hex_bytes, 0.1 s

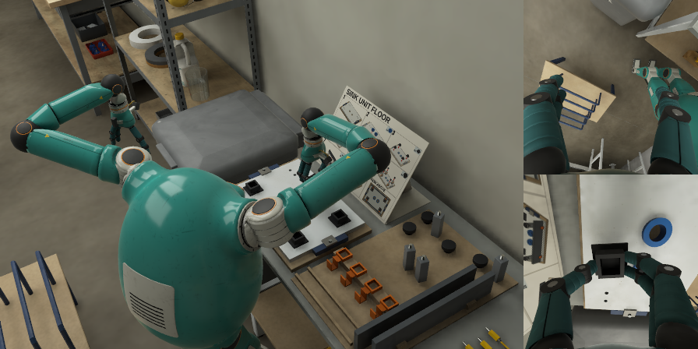R 64 1194 1399, -1 100 -1, -79 -2 -61, 32, tips 0 -25 145, 12 24 146, -12 24 146. L -549 1082 1508, 0 100 0, 84 0 -54, 126, tips 0 75 145, 12 -74 147, -12 -74 147. Base. Camera 2158, -6 64 77, 100 9 0

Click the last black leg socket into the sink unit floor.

6B17E281D7FA7F2853DC8800800800800800800800800800800800800800800800000800800800800800800800800800800800800
